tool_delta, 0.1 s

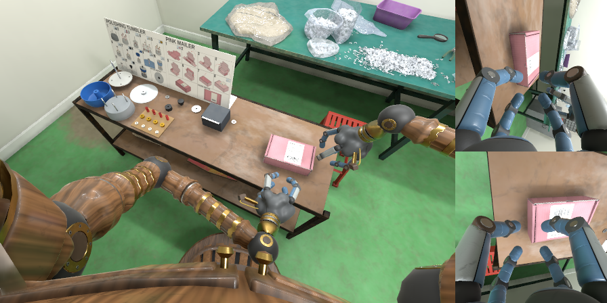R 416 702 416, -21 96 17, -40 -24 89, 60, tips 0 -40 179, 40 0 179, 0 40 179, -40 0 179. L 198 704 286, 37 42 83, -52 -65 56, 50, tips 0 35 179, 34 0 179, 0 -35 179, -34 0 179. Base. Camera 857, 0 85 52, 100 0 0

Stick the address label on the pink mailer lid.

R462469473495515502501t500500500i500500500m500500500r500500500 L511517496500501500501t500500500i500500500m500500500r500500500 B500500500
